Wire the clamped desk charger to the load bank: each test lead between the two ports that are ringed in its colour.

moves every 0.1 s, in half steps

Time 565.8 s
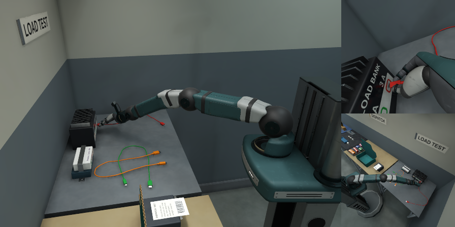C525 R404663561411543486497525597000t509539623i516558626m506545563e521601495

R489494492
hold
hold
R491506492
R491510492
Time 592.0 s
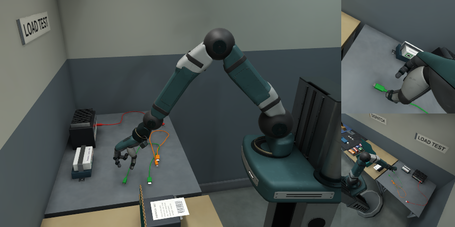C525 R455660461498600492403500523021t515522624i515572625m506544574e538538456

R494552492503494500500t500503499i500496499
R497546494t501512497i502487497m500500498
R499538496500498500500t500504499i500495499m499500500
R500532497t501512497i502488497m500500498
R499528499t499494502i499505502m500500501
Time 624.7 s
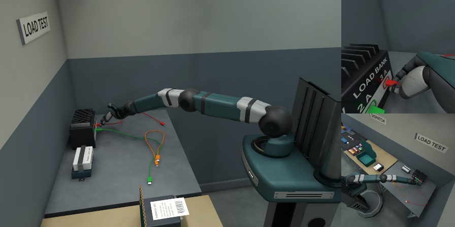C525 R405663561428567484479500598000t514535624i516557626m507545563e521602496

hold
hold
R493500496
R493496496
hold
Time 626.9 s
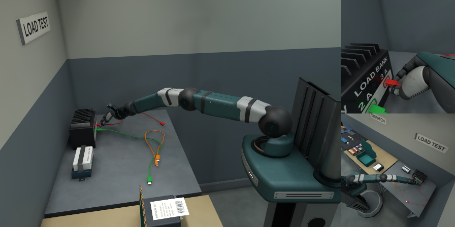C525 R405663560428567484479500598005t514533624i516561626m507545563e521600496

R513480504t501494500i500509498m500499504
R517470506500502500500i500506499m500499508
R518464504i500501500
R520454503m499500506
R521448504501500499500m500500502
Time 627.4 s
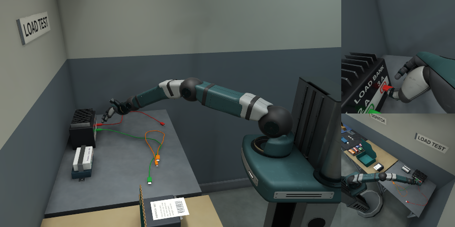C525 R409656562427567485480500598014t515527624i515568625m507543571e523588496

R518450504501500499500m500500502
R513460501i500499500m500500502
R507478499500500500500
hold
hold
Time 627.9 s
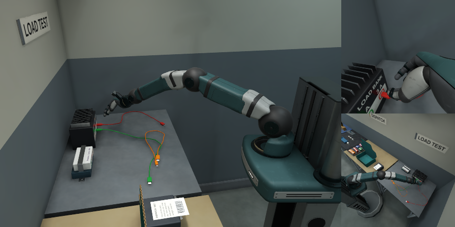C525 R413647562428567486481499598014t515527624i515567625m506543574e525579496

hold
R515500481507492493500t500502500i500497499
R534500460515484484500t501512498i501487497m500500498
R555496436524474476500t500504499i500495499m500501500
R568498419531468469500t501514496i502487496m500500498
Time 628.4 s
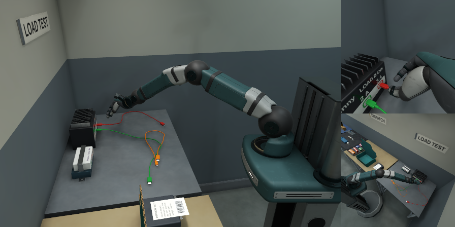C525 R419648555436576486470492595003t516534623i516559624m506543573e528569493

R580496404535460464500t499495502i499506502m500500501
R587496394538456461500t500494502
R589496392538452461500
R589498389536450463500
R589500389535450464500
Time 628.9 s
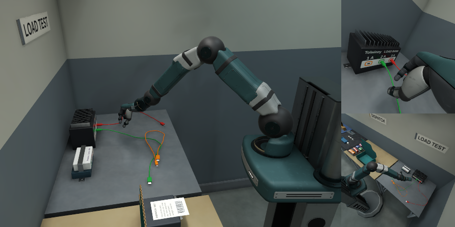C525 R443648530467594496432479571010t515529624i515564626m506543574e538545481

R589500389535448464500
R591500387535446467500
R589502389534446469500
R587510392531448471500
R582520399528450474500
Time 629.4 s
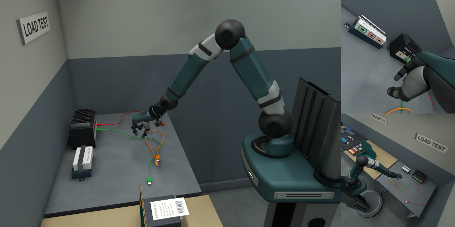C525 R468648503490598517404486526011t515528624i515564626m506543574e551531468

R573530409524454479500
R566536419520458480500
R550532437515468484500
R536524454510476490500
R518514476506488494500
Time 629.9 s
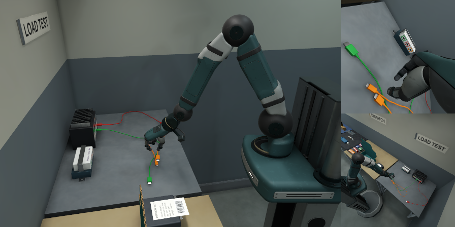C525 R483656486496595532400498492011t515528625i515564626m506543574e554528462

R506506489
hold
R499500499
R499502501500500500500
R499520504
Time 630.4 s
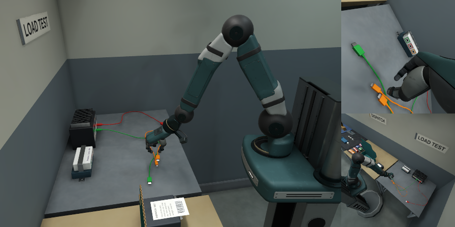C525 R484657485496594533401499490011t515528625i515564626m506543574e554528461

R500538508
R502550513501502499500
R502552513
R500546511
R500536508
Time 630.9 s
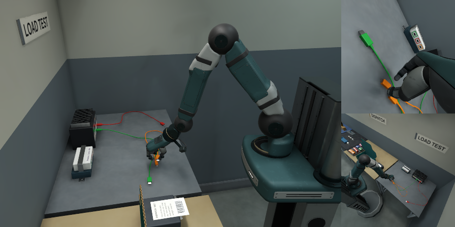C525 R484669487497594534400500491011t515528625i515564626m506543574e544535466

R500530506
R500528506501500501500
R501518504
R501506501500500500500
Ri500501500
R500502500
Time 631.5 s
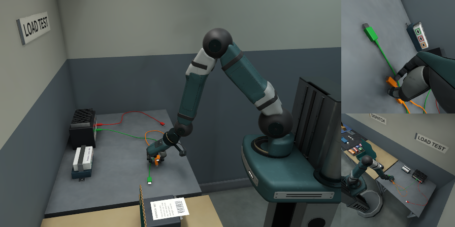C525 R484673488497594534400500491010t515529624i515565626m506543574e540539468

Rt500505500i501495500
hold
Ri500494500
Rt500505500i501493500
Rt500504500i501493499
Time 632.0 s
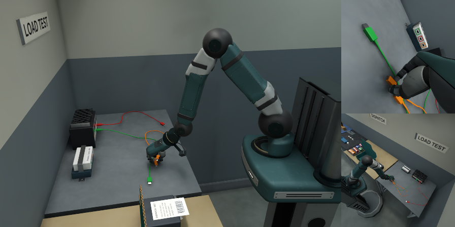C525 R484673488496594534400500491003t515534625i515561627m506543574e540539468

Rt500504500i501492499
Rt500502499i501494498
Rt500506498i501491497m500500497
hold
Rt501508498i502491498m500500497
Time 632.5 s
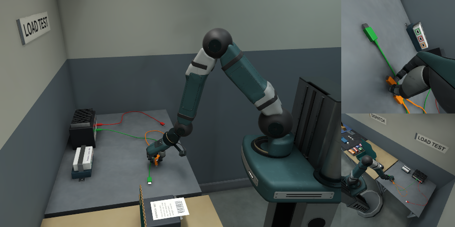C525 R484673488496594534400500491002t515535625i516558626m506544572e540539468

Rm500500497
hold
Rm500500497
hold
Rm500500497
R501500499
R500496500
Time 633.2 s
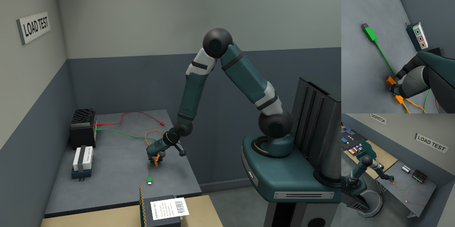C525 R484673488497594534400500491001t515535625i516558627m506544567e540539467

R493490501496504499500
R483486503492508500500t501505499i500494498
R463486509483518500500m500500501
R446492512475528500500
R431496516467538502500
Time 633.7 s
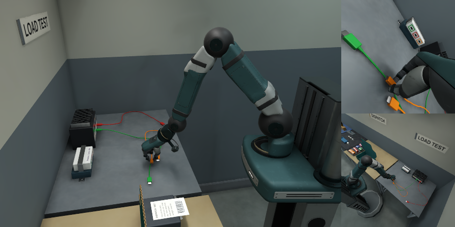C525 R477671489501597524400500504002t516534625i516558626m507544567e540538468

R425500516465544505500
R432506515469540506500
R446512512476534507500
R463514509483524506500
R479512504489518506500
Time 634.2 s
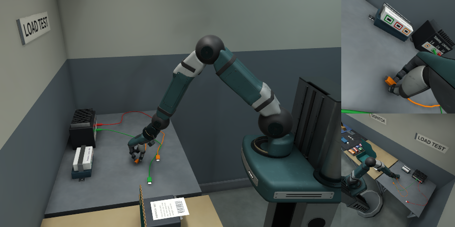C525 R462673492500600499406501535002t516534625i516558626m507544567e534545470

R492508503486524509500
R500504503478536514500
R504504504469548520500
R507506504465554524500
R510508504464556531500t502507498
